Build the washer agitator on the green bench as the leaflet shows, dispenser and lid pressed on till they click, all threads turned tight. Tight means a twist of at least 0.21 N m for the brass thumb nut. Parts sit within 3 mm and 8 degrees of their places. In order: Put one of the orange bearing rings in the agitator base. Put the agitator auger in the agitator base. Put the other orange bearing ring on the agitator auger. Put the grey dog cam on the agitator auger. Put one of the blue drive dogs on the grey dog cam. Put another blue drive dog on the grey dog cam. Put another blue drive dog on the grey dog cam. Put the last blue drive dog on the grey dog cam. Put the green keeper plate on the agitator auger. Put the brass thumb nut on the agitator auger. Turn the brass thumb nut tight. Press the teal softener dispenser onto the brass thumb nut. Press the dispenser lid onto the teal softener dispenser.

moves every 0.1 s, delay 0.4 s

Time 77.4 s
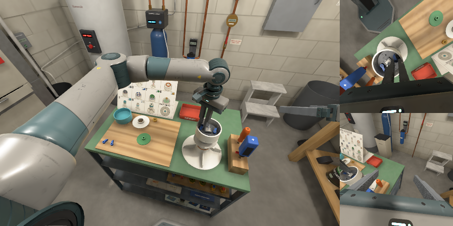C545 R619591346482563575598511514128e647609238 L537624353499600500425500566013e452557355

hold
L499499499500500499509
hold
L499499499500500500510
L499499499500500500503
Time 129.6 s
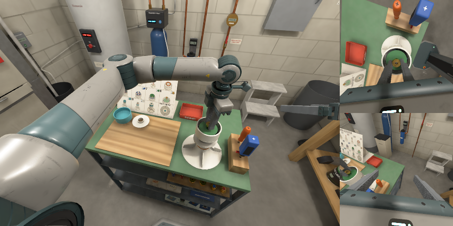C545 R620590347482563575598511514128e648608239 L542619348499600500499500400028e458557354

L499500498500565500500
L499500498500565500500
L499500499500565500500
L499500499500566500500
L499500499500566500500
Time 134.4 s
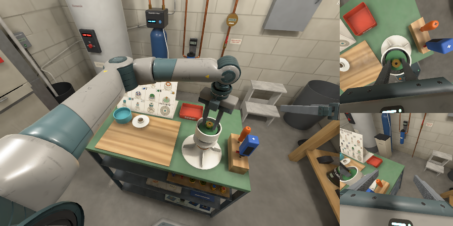C545 R619590346482563575598511514128e648608239 L542620348500600499592500462038e457560354

L499499500500434500500
L499499500500435500500
L498499499500452500500
L498499499500474500500
hold
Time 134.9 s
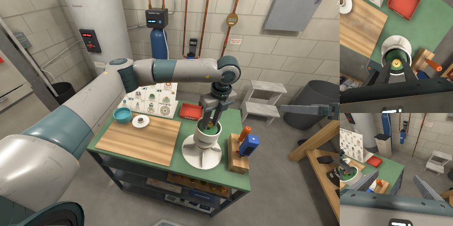C545 R619590346482563575598511514128e648608239 L542620348500600500583500556038e458561354

L499499499500498500500
hold
L499499499500500500462
hold
hold
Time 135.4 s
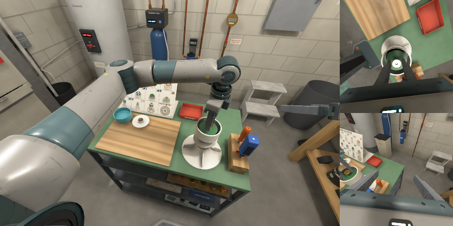C545 R619590346482563575598511514128e648608239 L542620348500600500552500585038e458562354

hold
L498499499500502500500
L498499499500518500500
L498499499500539500500
L498499499500556500500
L499499499500563500500
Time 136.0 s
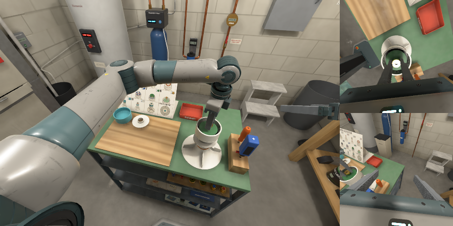C545 R619590346482563575598511514128e648608239 L542620348500600500552500585027e458562354

L499499499500565500500
L499499499500566500500
L499499499500566500500
L499499499500566500500
L499499499500566500500
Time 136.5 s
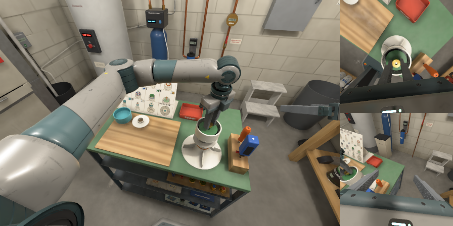C545 R619590346482563575598511514128e648608239 L542620348500600500593500536027e458561354

L499499499500566500500
L499499499500566500500
L499499499500566500500
L499499499500566500500
L499499499500566500500
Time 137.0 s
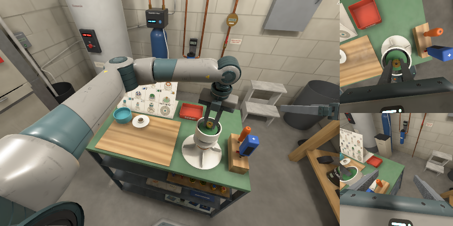C545 R619590347482563575598511514128e648608239 L542620348500600500581500441027e458559354

L499499499500566500500
L499499499500566500500
L499499499500566500500
L499499498500566500500
L499499498500566500500
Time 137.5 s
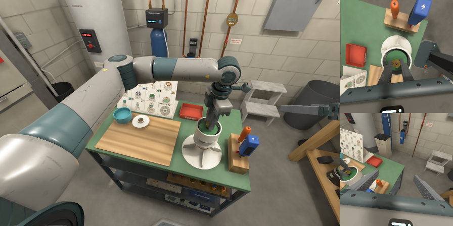C545 R620590346482563575598511514128e648608239 L542620348500600500495500400027e458558354

L499499498500566500500
L499499498500566500500
L499499498500566500500
L499499498500566500500
L499499498500566500500
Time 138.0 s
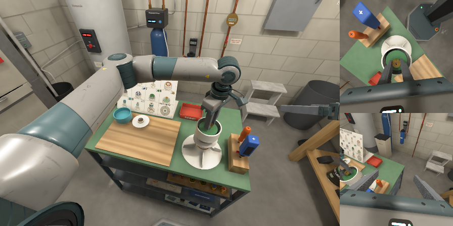C545 R619590346482563575598511514128e648608239 L542620348500600500414500450027e457557354

L499499498500566500500
L499499498500566500500
L499499498500566500500
L499499498500564500500
L498499498500548500500
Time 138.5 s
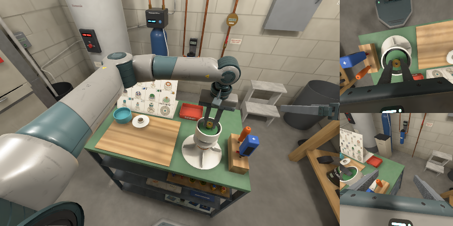C545 R619590346482563575598511514128e648608239 L542620348500600500411500545027e457556354

L498499499500527500500
hold
hold
hold
L499499499500500500511
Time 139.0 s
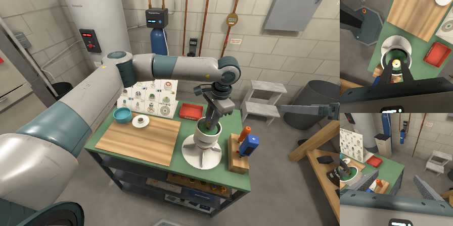C545 R619590346482563575598511514128e648608239 L542620348500600500478500597027e457555354

hold
hold
hold
L498499499500498500500
L498499499500482500500
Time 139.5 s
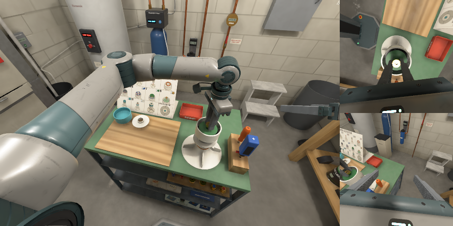C545 R619590346482563575598511514128e648608239 L542620348500600500482500598038e457555354

L498499499500461500500
L499499499500444500500
L499499499500437500500
L499499499500435500500
L499499499500434500500
L499499499500434500500
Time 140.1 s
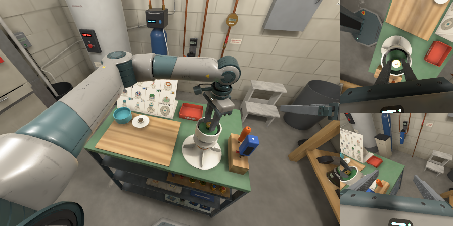C545 R619590347482563575598511514128e648608239 L542620348500600500456500590038e457556355

L499499499500434500500
L498499499500434500500
L498499499500434500500
L498499499500434500500
L499499499500434500500
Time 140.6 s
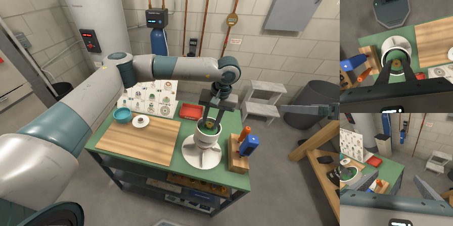C545 R619590346482563575598511514128e648608239 L542620348500600500401500513038e458556354

L499499499501434500500
L499499499501435500500
L499499499500435500500
L499499499500434499500
L498500499500434499500
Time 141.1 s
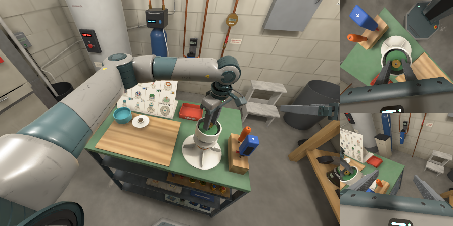C545 R619590346482563575598511514128e648608239 L542620348500600500435499424038e458557354

L498500499500434500500
L498499499500434500500
L499499499500434500500
L499499499500434500500
L499499499500435500500
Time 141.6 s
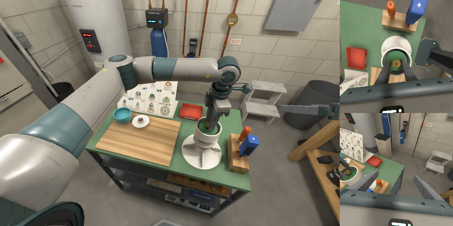C545 R619590346482563575598511514128e648608239 L542620348500600500528500404038e457559354

L499499500500435500500
L498499499500434500500
L498499499500434500500
L498499499500434500500
L499499499500434500500
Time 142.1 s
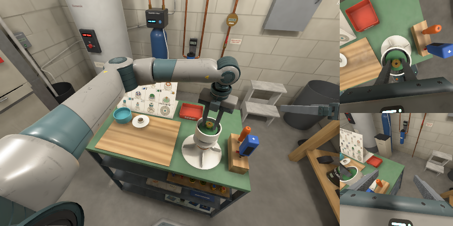C545 R619590346482563575598511514128e648608239 L542620348500600500595500470038e457560354

L499499499500436500500
L499499499500452500500
L499499499500473500500
hold
hold
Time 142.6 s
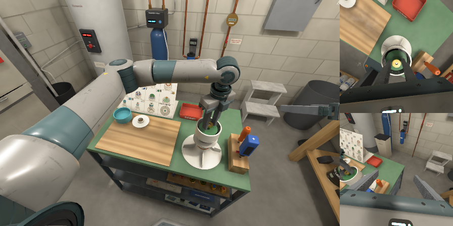C545 R619590346482563575598511514128e648608239 L542620348500600500577500564038e457562354

hold
L498499499500501500462
hold
hold
hold
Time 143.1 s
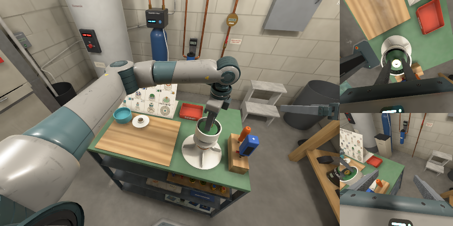C545 R619590346482563575598511514128e648608239 L542620348500600500552500585038e458563354

L498499499500501500500
L498499499500518500500
L498499499500539500500
L498499499500556500500
L499499499500563500500
L499499499500565500500
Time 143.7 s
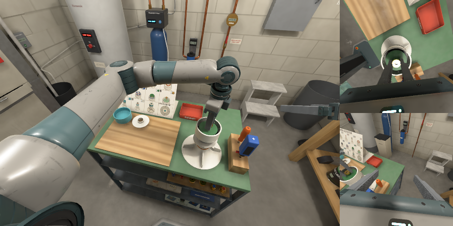C545 R619590346482563575598511514128e648608239 L542620348500600500554500584027e457562354

L499499499500566500500
L499499499500566500500
L499499499500566500500
L499499499500566500500
L499499499500566500500
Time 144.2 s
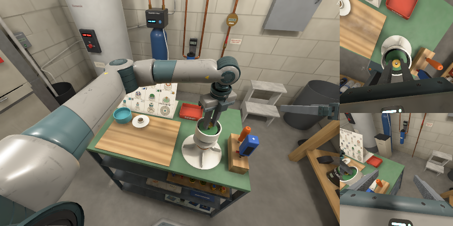C545 R619590346482563575598511514128e648608239 L542620348500600500599500516027e458561354

L499499499500566500500
L499499499500566500500
L499499499500566499500
L499499499500566499500
L499499499500566500500
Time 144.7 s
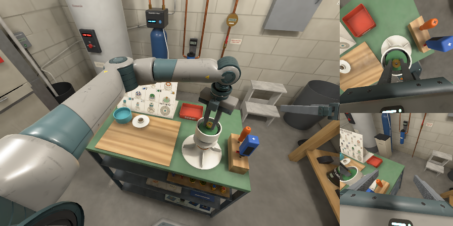C545 R619590347482563575598511514128e648608239 L542620348500600500567500426027e458559354

L499499499500565500500
L499499499500565500500
L499499499500566499500
L499499499500566500500
L499499499500566500500
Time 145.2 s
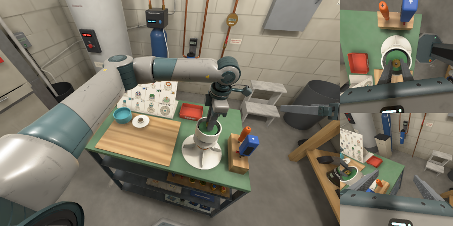C545 R619590346482563575598511514128e648608239 L542620348500600500475500403027e458558354

L499499498500566500500
L499499498500566500500
L499499498500566500500
L499499498500566500500
L499499498500566500500
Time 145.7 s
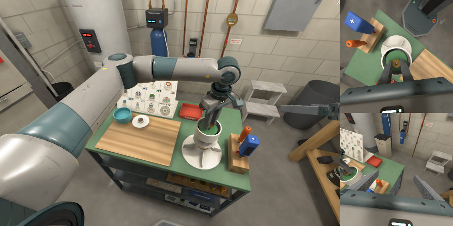C545 R619590346482563575598511514128e648608239 L542620348500600500405500467027e457557354

L499499498500566500500
L499499498500566500500
L498499499500564500500
L498499499500548500500
hold
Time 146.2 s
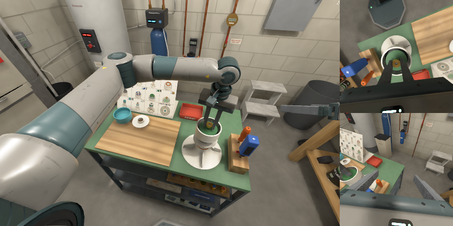C545 R619590346482563575598511514128e648608239 L542620348500600500421500561027e457556354

L498499499500510500500
hold
hold
hold
L498499499500500500511
